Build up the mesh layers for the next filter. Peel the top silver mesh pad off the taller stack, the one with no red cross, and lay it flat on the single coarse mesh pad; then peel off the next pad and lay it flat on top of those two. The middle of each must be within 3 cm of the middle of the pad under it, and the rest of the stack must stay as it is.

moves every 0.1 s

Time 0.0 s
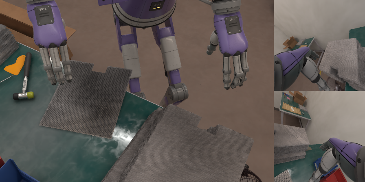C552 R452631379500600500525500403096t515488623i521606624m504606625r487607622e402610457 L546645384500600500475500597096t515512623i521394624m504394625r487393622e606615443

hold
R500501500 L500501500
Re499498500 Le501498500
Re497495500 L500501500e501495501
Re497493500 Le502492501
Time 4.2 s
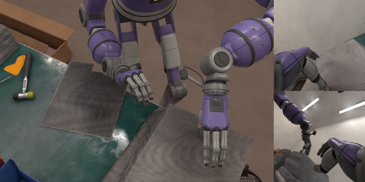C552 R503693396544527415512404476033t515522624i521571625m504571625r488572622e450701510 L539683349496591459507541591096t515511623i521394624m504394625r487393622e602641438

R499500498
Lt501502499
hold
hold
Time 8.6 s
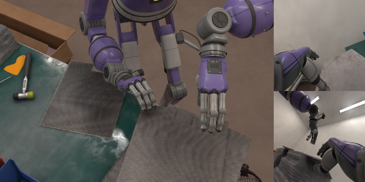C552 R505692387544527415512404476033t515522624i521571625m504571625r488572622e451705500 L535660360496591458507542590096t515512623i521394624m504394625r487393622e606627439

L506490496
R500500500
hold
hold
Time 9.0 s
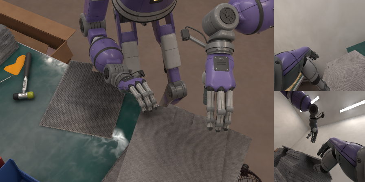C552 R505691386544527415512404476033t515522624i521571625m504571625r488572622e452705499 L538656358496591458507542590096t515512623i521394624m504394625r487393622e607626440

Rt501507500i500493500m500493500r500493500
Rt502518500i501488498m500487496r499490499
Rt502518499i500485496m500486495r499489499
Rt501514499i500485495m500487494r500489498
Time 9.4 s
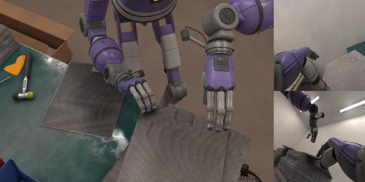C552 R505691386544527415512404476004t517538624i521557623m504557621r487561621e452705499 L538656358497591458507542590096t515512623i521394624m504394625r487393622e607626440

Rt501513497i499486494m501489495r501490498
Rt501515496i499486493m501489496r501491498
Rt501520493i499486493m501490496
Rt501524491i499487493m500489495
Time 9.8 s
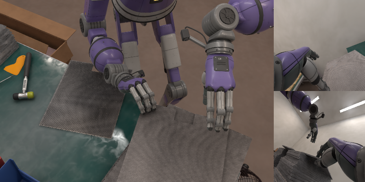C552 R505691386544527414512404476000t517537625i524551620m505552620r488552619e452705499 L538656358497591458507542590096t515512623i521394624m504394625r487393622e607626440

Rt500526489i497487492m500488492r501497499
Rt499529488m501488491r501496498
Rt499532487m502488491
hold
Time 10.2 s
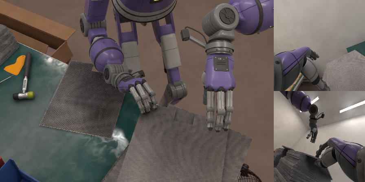C552 R505691386544527414512404476000t516536625i525550620m504551619r488550618e452705499 L538656358497591458507542590096t515512623i521394624m504394625r487393622e607626440

hold
hold
R500501501
hold
R500501501
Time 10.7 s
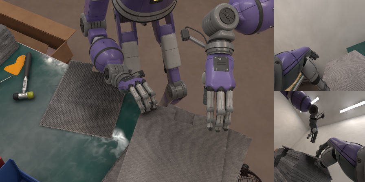C552 R505691386544526414512404477000t516536626i525550620m505551619r488550618e452705500 L538656358497591458507542590096t515512623i521394624m504394625r487393622e607626440

hold
hold
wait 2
R496486504495500497500
R492472510489500494500
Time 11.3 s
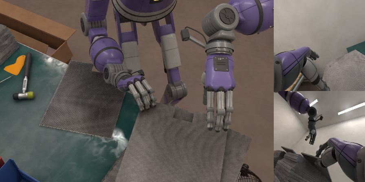C552 R504687387545520413509402482000t516537626i525550620m505550619r488550618e452705500 L538656358497591458507542590096t515512623i521394624m504394625r487393622e607626440

R488470515487500494500
R484475519489499494500
R478484525493499496500
R472492532496499498500
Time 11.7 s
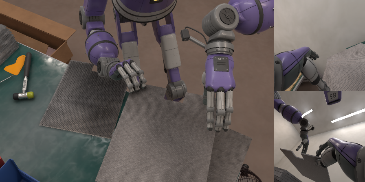C552 R498678395547507412503400494000t516537626i525551620m505550619r488549618e450702507 L538656358496591458507542590096t515512623i521394624m504394625r487393622e607626440

R468498537498498499500
R466501540e472470536
R465502540499498500500
R465502539500498500500
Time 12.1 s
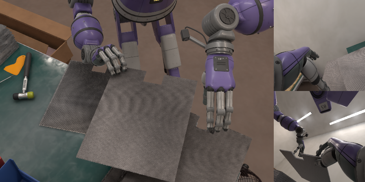C552 R481678414549506413503400495000t516537626i525551620m505550619r488549618e439689523 L538656358497591458507542590096t515512623i521394624m504394625r487393622e607626440

R466502540500498500500
R465503541499498500500
R464504541499498500500
R464503540500498499500
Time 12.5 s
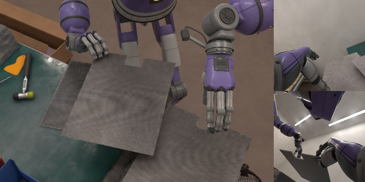C552 R469679429552506415504400495000t516537626i525551620m505550619r488549618e434673536 L538656358496591458507542590096t515512623i521394624m504394625r487393622e607626440

R464503540500498499500
R465503541500498500500
R467508538
R469514535500499500500
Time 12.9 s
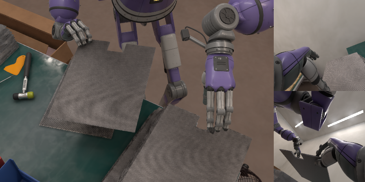C552 R452682449554508416504400494000t516537626i525551620m505550619r488549618e432659543 L538656358496591458507542590096t515512623i521394624m504394625r487393622e607626440

R471523532501499501500
R475532529502499501500 L500502500
R478539526503499501500 L502511499
R479542524503500502500 L504521499
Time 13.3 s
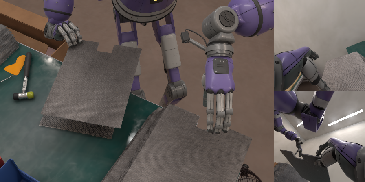C552 R442696461555512417506401490000t516537626i525551620m505550619r488549618e431659543 L539659358497591458507542590096t515512623i521394624m504394625r487393622e607627440

R481541521503500502500 L505526499
R484540518503500502500 L506527499
R489537513503500502500 L506527499e504513503
R493533508504500503500 L505526499e503512503
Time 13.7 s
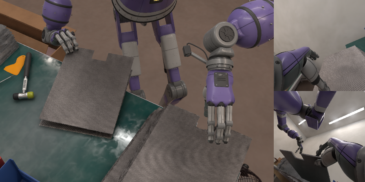C552 R436712468554517418509401486000t516537626i525551620m505550619r488549618e430667538 L541670357497591458507542590096t515512623i521394624m504394625r487393622e608634441

R497530503504500503500 L505526499e503513503
R499526500504500503500 L505525500
R501515500 L503515500
R500505500
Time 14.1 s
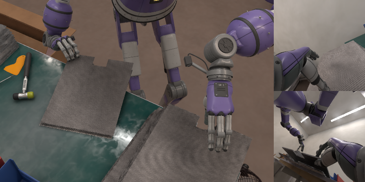C552 R435720468554522418512402482000t516536626i525550620m505550619r488549618e430672534 L542678357496591458507542590096t515512623i521394624m504394625r487393622e609639442

R500501500
hold
hold
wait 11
R500499500507500504500t497505498i496492495m500496498r500501500 L500505500
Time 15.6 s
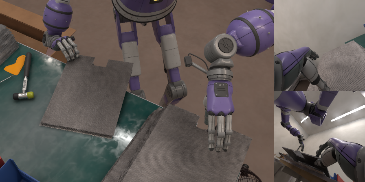C552 R435721468553522419512403481000t516536626i525550620m505550619r488549618e430672534 L543678357497591458507542590096t515512623i521394624m504394625r487393622e609639442

R500498499513500509500t499501500i499498499m500499500r500501500 L500509501
R500497500516500511500t501500500i501501500m500501500 L500511502
R501497500517500511500t501501500i502502501m500502500r500501500 L499510502
R501497500517500511500t501502499i501502500m500501500r500502500 L498509503
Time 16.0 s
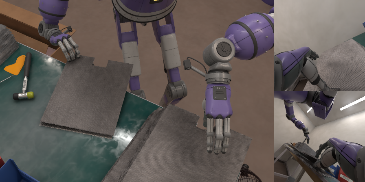C552 R435721468548549427527413459009t517529627i526553621m504553619r488551618e427660540 L542683358497591458507542590096t515512623i521394624m504394625r487393622e609642442

R500497500516500510500t500502499i500502500m500501500r500502500 L494507506
R500498502514500509500t499498498i500510503m500509503r500510502 L485504511
R499500505512500508500t498493497i499520504m500519505r500517502 L474501515e488502492
R498500509509500506500t497493497i496525504m500522505r500514502 L470500516e484502490
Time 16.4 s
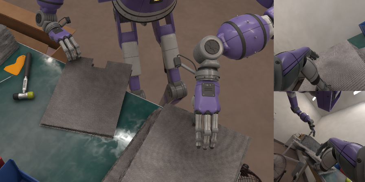C552 R435721470540568438537426443028t516525625i526569624m504568624r488565620e425647543 L534684363496591458507542590096t515512623i521394624m504394625r487393622e606644441

R497499513506500504500t498493497i496514502m500511503r499510501 L469500517e483502490
R499496514i496502500m500500501 L470500517
R502491512499500499500t500501501i498495500m500495500 L471500516
R507483502495500497500i499494500r500501501 L481500510
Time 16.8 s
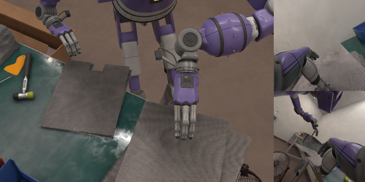C552 R435719475539570440538429441039t514520623i521576625m504572625r487571621e426641545 L523684369497591458507542590096t515512623i521394624m504394625r487393622e599645437

R513478492492500495500i500495500 L493500504
R520478480491501494500i500497500
R526480470492501494500t500501500
R530484464493501495500e508516502
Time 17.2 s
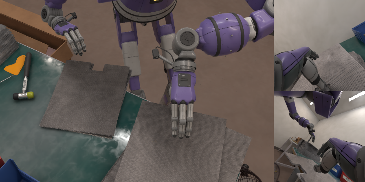C552 R444709465544558432531419451034t515522624i521571625m504571625r487572622e429642546 L522684370497591458507542590096t515512623i521394624m504394625r487393622e598646436

R533487460493502496500e509520502
R534488459493502496500
R534489459493502496500
R533490459493502497500
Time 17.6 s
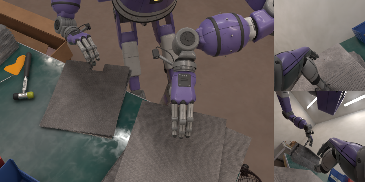C552 R457704449545550426526413458033t515522624i521571625m504571625r487572622e432652546 L522684370497591458507542590096t515512623i521394624m504394625r487393622e598646436

R534489459494502497500
R534489459494502496500
R533489460494502496500
R534489458493503496500
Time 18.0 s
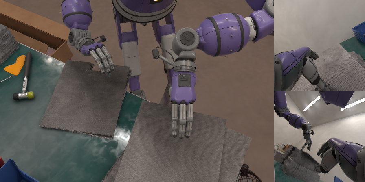C552 R473698429545539420519408466033t515522624i521571625m504571625r487572622e434668540 L522684370497591458507542590096t515512623i521394624m504394625r487393622e598646436

R535490458493503497500
R535490458494502497500
R534491460495501497500
R533493462496501498500
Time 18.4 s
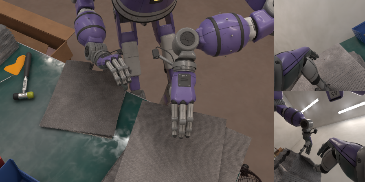C552 R488694411544529415514404474033t515522624i521571625m504571625r487572622e441687528 L522684370497591458507542590096t515512623i521394624m504394625r487393622e598646436

R532496463498501498500
R531499465
R529500468500500500500
R518500480
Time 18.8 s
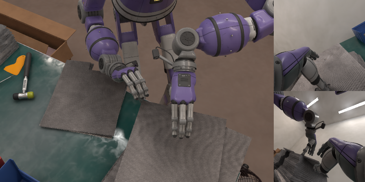C552 R501692397544527414512404476033t515522624i521571625m504571625r487572622e449699513 L522684370497591458507542590096t515512623i521394624m504394625r487393622e598646436

hold
R501501500
hold
hold
hold
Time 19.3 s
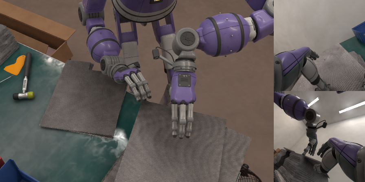C552 R501693397544528415512404475033t515522624i521571625m504571625r487572622e450700511 L522684370497591458507542590096t515512623i521394624m504394625r487393622e598646436

hold
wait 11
R502500495 L508483494e506487501
R504500490 L517466488e513476503
R506500488 L523458485e516472505
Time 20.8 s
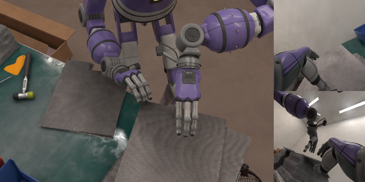C552 R502693395544528414512404475033t515522624i521571625m504571625r487572622e450701509 L525677368497591458507542590096t515512623i521394624m504394625r487393622e600641437

R506500488 L524457483e515474506
R505500489 L525457481e512475506
R504500490 L525459481e510476506
R503500493 L516475489
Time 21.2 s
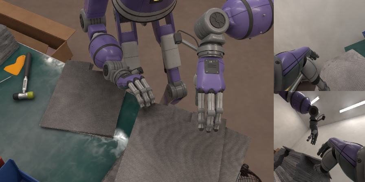C552 R504693390544527414512404475033t515522624i521571625m504571625r487572622e452704504 L536660360497591458507542590096t515512623i521394624m504394625r487393622e606630439

L506491496
hold
L499500500
hold
Rt501506500i500492500m500493500r500492500
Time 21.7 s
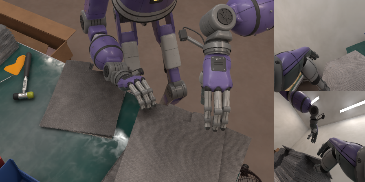C552 R505693389544528415512404475033t515522624i521571625m504571625r487572622e452704503 L537657359497591458507542590096t515512623i521394624m504394625r487393622e606629440

Rt502518500i500488498m500487496r499489499 L500500500
Rt502518499i500485496m500486495r500489499
Rt501514499i500485495m500487495r501489498
Rt501511498i499486494m500489496r501489497
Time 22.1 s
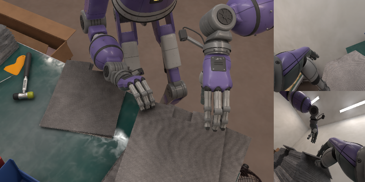C552 R505693389544528415512404475002t517538624i522556622m504556621r487559621e452704503 L537657359497591458507542590096t515512623i521394624m504394625r487393622e606629440

Rt501513496i499486493m500489495
Rt501519494i499487493m501489494
Rt501524491i499487492m501488492r501497499
Rt501527489m501488491r501496499
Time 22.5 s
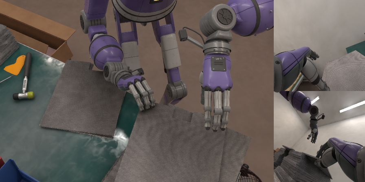C552 R505693389544527414512404476000t517536625i521550620m506551620r488551619e452704503 L537657359497591458507542590096t515512623i521394624m504394625r487393622e606629440

R500500500500499500500t501530488r501495498
Rt501531487m500488491r501495498
hold
hold
hold
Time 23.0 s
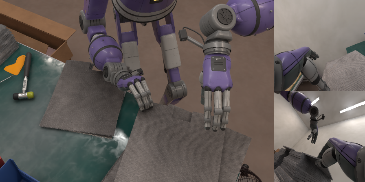C552 R505693389545527415513404476000t515537625i518550619m504551619r489550618e451704503 L537657359497591458507542590096t515512623i521394624m504394625r487393622e606629440

R496486505494501496500
R491472510488501493500
R486469515487500493500
R482475520489499494500
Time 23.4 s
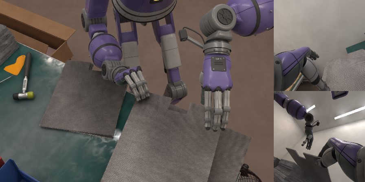C552 R501683393546512412506401490000t515537625i517552620m504550618r489547617e452703506 L537657359497591458507542590096t515512623i521394624m504394625r487393622e606629440

R475485528493498496500t498508497m501493498r499504501
R469494535496498498500t498513494m501491497r497507502
R465499539499498499500t499517492m501491497r498506502e474472535
R463502541500498500500t501525488m500489494r500501500e473466536
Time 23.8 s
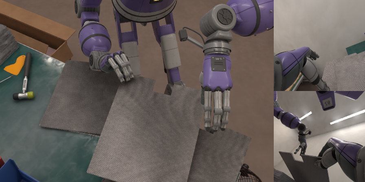C552 R489679407549505413503400496000t515534625i518549619m505548619r487553619e444694519 L537657359496591458507542590096t515512623i521394624m504394625r487393622e606629440

R462502540500498500500t502532485m500488491r501498499
R461503541500497500500t502533485
R463503541500497499500
R463503541500498500500
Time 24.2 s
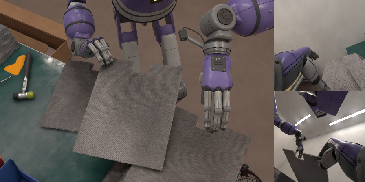C552 R473680425552506415503400495000t516535624i518550619m505547619r488551618e435678533 L537657359496591458507542590096t515512623i521394624m504394625r487393622e606629440

R462503541500498500500
R462504540500497500500
R462505540500497500500
R463507540500498500500
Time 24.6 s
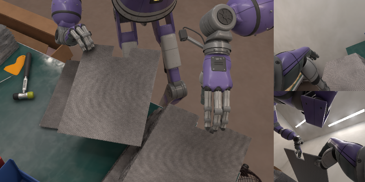C552 R456681443555507417504400494000t517535624i518550619m505547619r488551618e431662541 L537657359497591458507542590096t515512623i521394624m504394625r487393622e606629440

R466515537501498500500
R469524534501499501500
R472533530502499501500
R474540528503500502500
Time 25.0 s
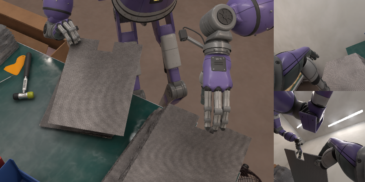C552 R443691458557510418506401492000t517535624i518551619m505547618r488551618e430658542 L537657359497591458507542590096t515512623i521394624m504394625r487393622e606629440

R478542524503500502500
R481541521503500502500
R486538515504500503500
R492534508504500503500
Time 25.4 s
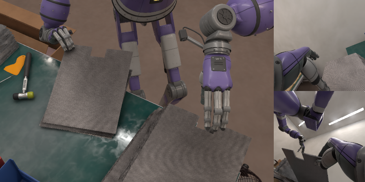C552 R435708467556516419509401487000t516535624i518550619m505548619r488551618e429665538 L537657359497591458507542590096t515512623i521394624m504394625r487393622e606629440

R496532504505500503500
R499527501505500503500m500494495
R500516500m500491492
R500506500m500488491
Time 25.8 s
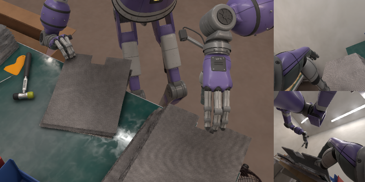C552 R434719468555522420513402482000t516535624i518549618m506549618r488551618e429671534 L537657359497591458507542590096t515512623i521394624m504394625r487393622e606629440

Rm500488491
Rt503532485
Ri502490495
hold
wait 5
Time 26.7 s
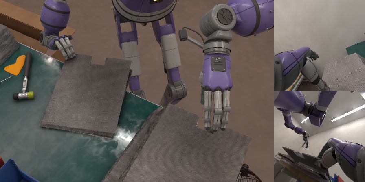C552 R434719468555523420513403482000t515535624i518549618m504549618r488551618e429671533 L537657359497591458507542590096t515512623i521394624m504394625r487393622e606629440

hold
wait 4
R500499499506500504500t502522492i501493497m501497499
R501498499513500508500t500505499i500498500m500499500
R501497500515500510500t500499500i500501500m500501500r500501500
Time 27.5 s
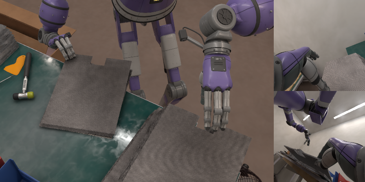C552 R434719468554533422519406473000t516535625i518549619m505550618r488551618e427666536 L537657359497591458507542590096t515512623i521394624m504394625r487393622e606629440

R500497500515500511500t500499500i500501500r500502500
R500497499516500511500t500499499i500502500m500502500r500503500
R500497499515500510500t500500499i500502500m500502500r500503500
R500498501513500509500t499494499i499511503m499509502r499511502
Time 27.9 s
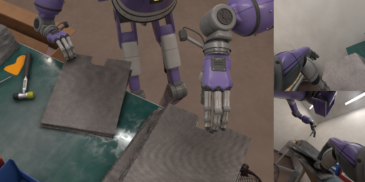C552 R434719468547557433533418453008t516529625i518552619m504553619r488554618e425652541 L537657359497591458507542590096t515512623i521394624m504394625r487393622e606629440

R499499504512500508500t499488499i499525505m500515504r500514502
R499500508509500507500t499481499i502534505m500521505r500518503
R498500512506500505500t500477498i501527502m500519504r500518502
R496497516t500474498i501521501m500518503r500521501e507490507
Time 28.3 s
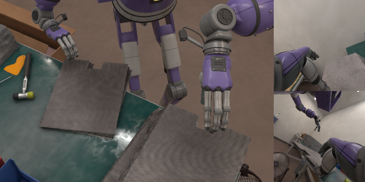C552 R433719472541570442540429443053t515511624i518585625m504574624r488573621e424643543 L537657359497591458507542590096t515512623i521394624m504394625r487393622e606629440

R496493517t500483499i502516500m500522501r500518501
R496486517498500498500t500488501i503515499m500523500r500518500
R496478515495500496500t500492501m500520500r500520500
R497471512493500495500e514494510
